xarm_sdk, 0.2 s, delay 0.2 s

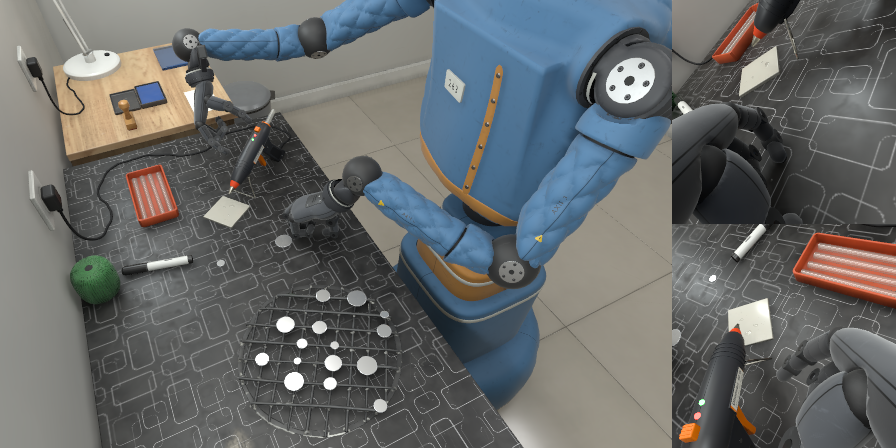R 536 -329 94, -62 53 -58, 78 28 -56, 49, tips 17 2 124, 28 91 125, 6 44 75, -13 40 67. L 470 -44 0, 0 0 -100, -81 59 0, 28, tips 17 -16 108, 27 -77 109, 6 -44 75, -13 -40 67. Camera 724 588 749, -30 -62 -73, -90 44 0
right.set_servo_cartesian([535.8, -329.1, 94.0, -136.1, -35.9, 80.6])
right.set_gripper_position(435)
right.move_thumb(17.0, 1.9, 124.0)
right.move_index(27.6, 91.1, 125.2)
right.move_middle(5.6, 43.8, 75.1)
right.move_ring(-13.1, 40.3, 66.8)
left.set_servo_cartesian([470.0, -43.9, 0.1, 179.8, -0.1, -126.3])
left.set_gripper_position(250)
left.move_thumb(17.2, -15.6, 107.6)
left.move_index(26.7, -77.0, 108.9)
left.move_middle(5.6, -43.8, 74.8)
left.move_ring(-13.1, -40.4, 66.6)

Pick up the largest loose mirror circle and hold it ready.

right.set_servo_cartesian([535.5, -329.0, 94.5, -136.1, -35.9, 80.6])
right.set_gripper_position(437)
right.move_thumb(17.0, 1.6, 123.9)
right.move_index(27.4, 91.3, 125.2)
right.move_middle(5.6, 43.9, 75.4)
right.move_ring(-13.2, 40.6, 66.7)
left.set_servo_cartesian([494.1, -44.8, 22.7, 179.9, -0.1, -126.3])
left.set_gripper_position(255)
left.move_thumb(17.2, -15.1, 108.3)
left.move_index(26.5, -77.1, 109.0)
left.move_middle(5.6, -43.8, 74.9)
left.move_ring(-13.1, -40.4, 66.7)
